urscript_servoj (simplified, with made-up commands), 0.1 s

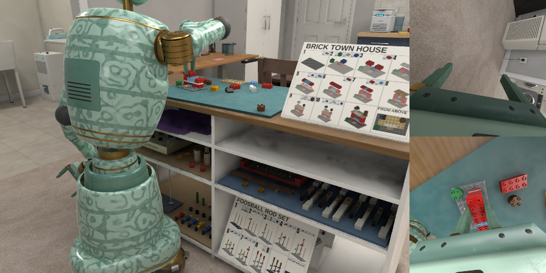R joints 118 5 -98 75 134 -104 31, 574 14 869, 1 -1 -100, 94 -34 1, 30. L joints -14 0 3 63 114 81 17, 18 392 361, -43 63 -64, -4 70 72, 110. Torso joints 162. Base. Camera -809 -924 1148, 80 49 -36, 52 -85 -1
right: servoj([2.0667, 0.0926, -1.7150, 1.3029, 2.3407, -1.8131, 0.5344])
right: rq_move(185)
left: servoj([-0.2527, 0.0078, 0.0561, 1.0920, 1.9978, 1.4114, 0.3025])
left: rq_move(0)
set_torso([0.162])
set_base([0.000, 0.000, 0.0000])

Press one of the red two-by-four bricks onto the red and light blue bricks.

right: servoj([2.0628, 0.0961, -1.7166, 1.3146, 2.3324, -1.8066, 0.5387])
right: rq_move(254)
set_base([0.000, 0.000, -0.0001])
